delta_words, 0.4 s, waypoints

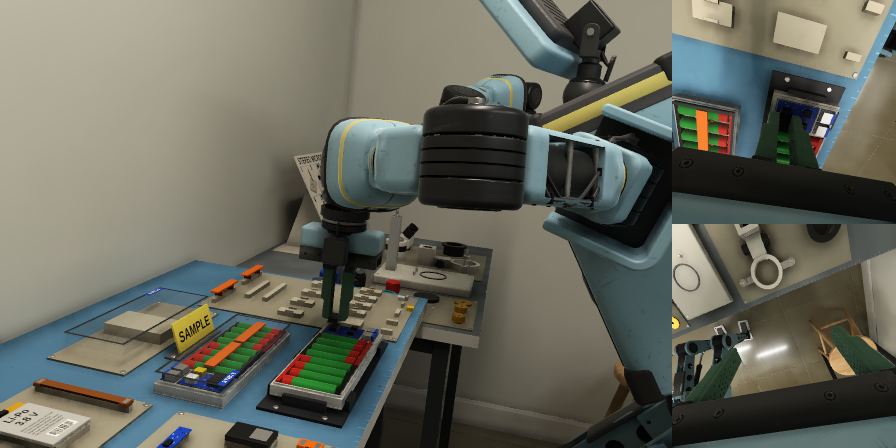R 476 136 1645, 0 100 0, 40 0 92, 110. L 27 288 873, 0 100 0, 96 0 -26, 13. Base. Camera 341, 2 18 98, 100 -9 0

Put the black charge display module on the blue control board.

R right 0 L down 1 tipaway 0 close 6 B500500500
